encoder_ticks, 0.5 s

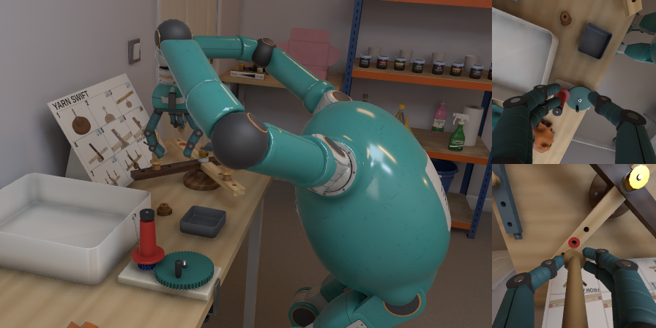R joints 139 62 -92 84 114 -93 -39, 561 -158 149, -1 0 -100, 1 100 0, 26, tips 0 -23 145, 12 20 147, -12 21 146. L joints 155 98 -89 110 -57 112 -112, 393 318 245, 0 1 -100, -95 -31 0, 40, tips 0 30 146, 12 -28 146, -12 -28 147. Torso joints 355. Base. Camera 22 1222 617, 21 -90 -38, -97 -25 6
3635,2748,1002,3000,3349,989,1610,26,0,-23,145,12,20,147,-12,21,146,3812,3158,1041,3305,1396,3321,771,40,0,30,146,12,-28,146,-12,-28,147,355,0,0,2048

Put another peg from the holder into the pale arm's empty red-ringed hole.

3623,2749,1002,3011,3339,1005,1616,12,0,-11,141,12,11,144,-12,11,143,3812,3158,1041,3305,1397,3321,771,40,0,30,146,12,-28,146,-12,-27,147,355,0,0,2048
